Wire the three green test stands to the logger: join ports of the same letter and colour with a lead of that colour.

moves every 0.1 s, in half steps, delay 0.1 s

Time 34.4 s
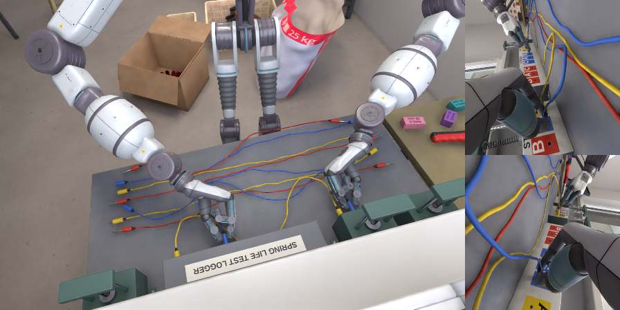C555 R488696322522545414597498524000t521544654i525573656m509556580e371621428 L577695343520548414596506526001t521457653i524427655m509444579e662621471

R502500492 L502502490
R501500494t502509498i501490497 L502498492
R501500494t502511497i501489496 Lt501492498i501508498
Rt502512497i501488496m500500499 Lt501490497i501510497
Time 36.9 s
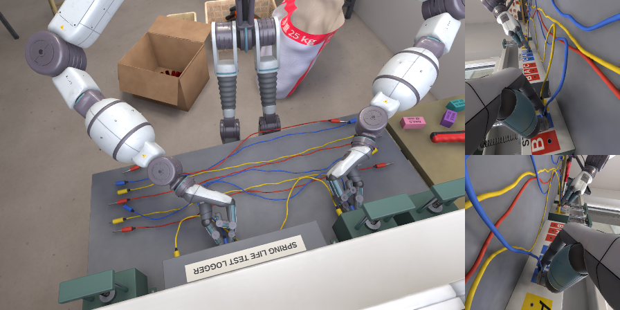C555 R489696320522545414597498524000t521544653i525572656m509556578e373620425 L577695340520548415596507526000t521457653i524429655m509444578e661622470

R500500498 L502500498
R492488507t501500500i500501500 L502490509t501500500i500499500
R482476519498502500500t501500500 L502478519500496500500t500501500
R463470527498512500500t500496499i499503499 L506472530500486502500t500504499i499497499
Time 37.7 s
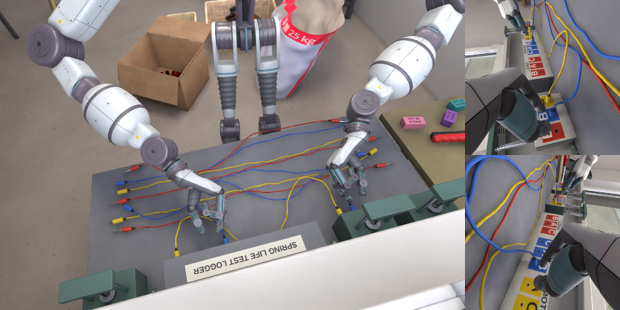C555 R475689326502546411600497501010t521537653i524580655m509553584e366626443 L581689350538548421588507546009t521463653i523420655m509446585e664619474

R448490513498548500500m500500503e525576591 L518488531498456500500m499500506
R450494516498552498500m500500503e537578584 L517492532500452500500m499500506
R448492511498552498500m500500503e547576574 L518490531500452500500
R451498508498552500500m500500503e556574561 L520496531500452498500m500500502
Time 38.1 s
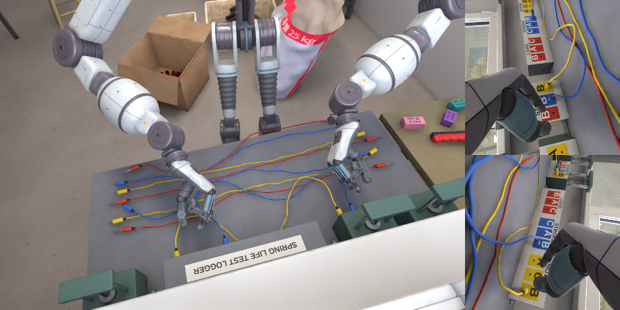C555 R462687329472547416594495466010t521537653i523580655m509554588e372640460 L586687358560549437569507572010t521463653i523420655m508446591e660626476

R452498506498552500500m500500503 L521498527500452498500
R452498506498554500500m500500503 L521500525500452498500m500500501
R452500506500554500500m500500503 L521502525500452498500
R452502504500552500500m500501502 L523500526498452498500
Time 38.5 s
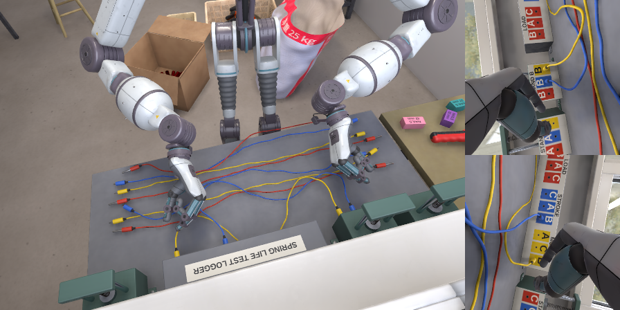C555 R450687331443548433574495433010t521536653i523580655m509554591e384653469 L592687365578549462540506591010t521463653i523420655m508446592e651637476

R449502501498552500500 L525502526498452500500
R446504503498552500500 L527506526500452500500e453546490
R442506502500552498500 L529508525500454498500
R442508502500548498500 L527510524500458498500
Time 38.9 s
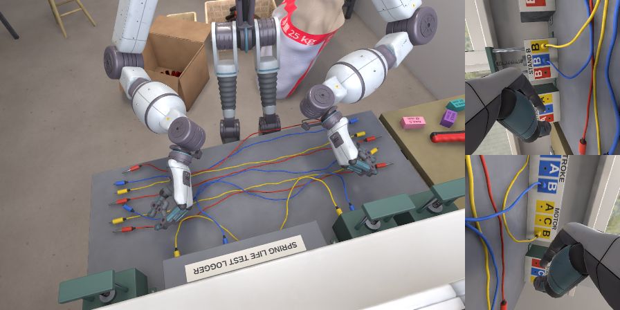C555 R436688332423549458545494411010t521536653i523580655m509554592e398663470 L598688372586550490508507599010t521463653i523420655m508446592e642646475

R443510500500542500500e548522486 L527512524500464498500
R451516501500534502500e536516487 L524518522500470498500
R459522501500526500500e529512490 L519522514500476500500
R475522501500518500500e520508494 L508518508500484500500
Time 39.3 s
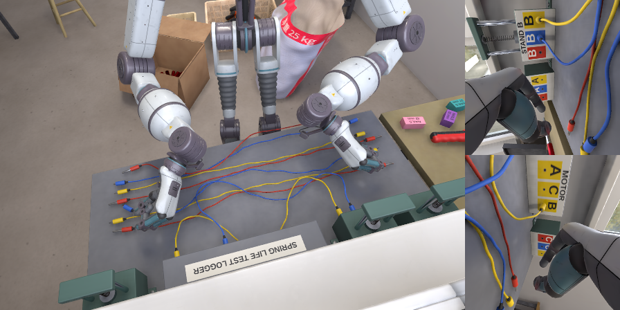C555 R425692334416550479521495402010t521536653i523580655m509554592e406667469 L604692377586550510485506599010t521463653i523420655m508446592e636652475

Re511504494 L503506503
hold
hold
R500498500
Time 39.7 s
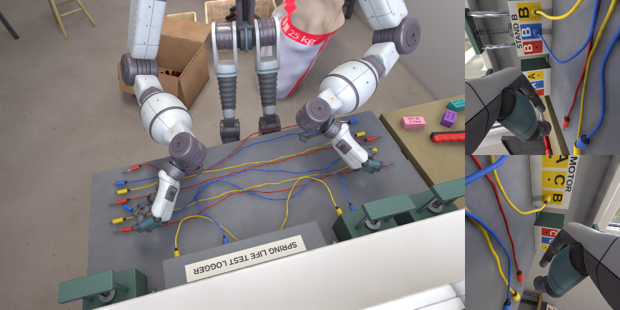C555 R424693334415549482517494402010t521536653i523580655m509554592e408667468 L604693378586549512482506598010t521463653i523420655m508446592e635652475

hold
R495504497 L502504500
R477518491498506500500 L515518507
R463534490498512500500 L528534512
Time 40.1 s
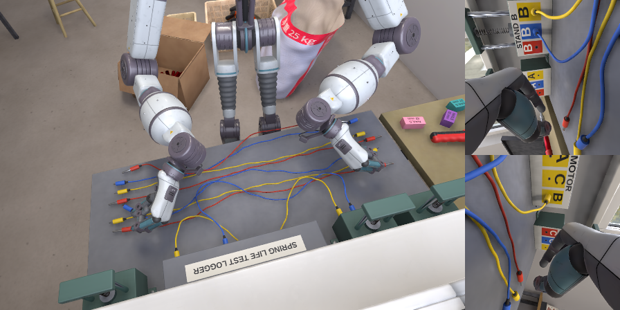C555 R423694333415549482517494402010t521536653i523580655m509554592e408667468 L604693378586549512482506598010t521463653i523420655m508446592e635652475

R465538492 L530538511
R475534494 L523534507500502502500
R484530499 L514530503
R490526500 L508528502
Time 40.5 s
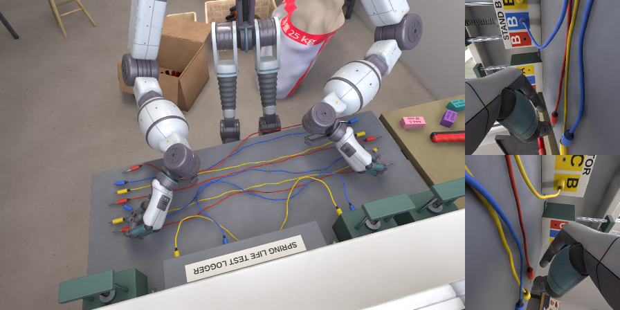C555 R416702332414549486512494401010t521536653i523580655m509554592e408667468 L610702380586550512483506598010t521463653i523420655m508446592e637651480

R496520499 L504522501e500500498
R500516500 L500516500
R500512500 L500512500
R500508500 L500508500
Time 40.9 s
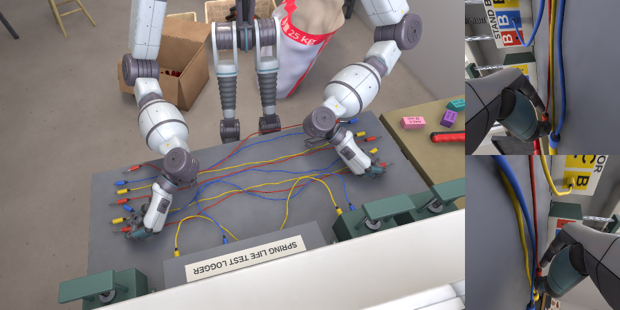C555 R415706332414549486512494401010t521537653i523580655m509554592e409668468 L611705380586550512483506598009t520463653i523420655m508446592e637652480

Lt502500500
Rt501500500
hold
Rt502500501 Lt503501500i500501499
Rt502501501i500497500 Lt503499500i501504499
Rt502504500i501494500 L500502500t502496501i501506500
Rt502506500i501494500 Li501505500
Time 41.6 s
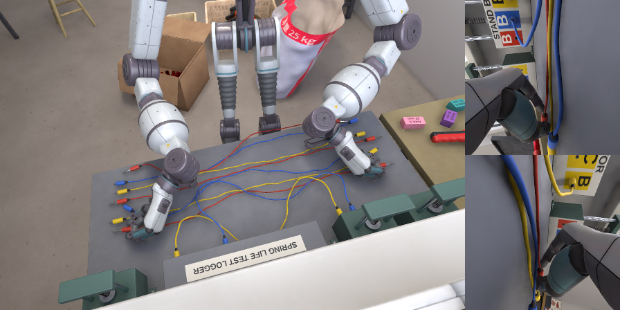C555 R415706332414549486512494401009t520538654i523579655m509554592e409668468 L611705380586550512483506598009t519463653i523421655m508446593e637652480

Rt502506500i501493500 Lt502495500i501506500
Rt501505500i501492500 Lt502493500i501508500
Rt501506500i501492499
Rt501502499i501495498 Lt501494500i501509499
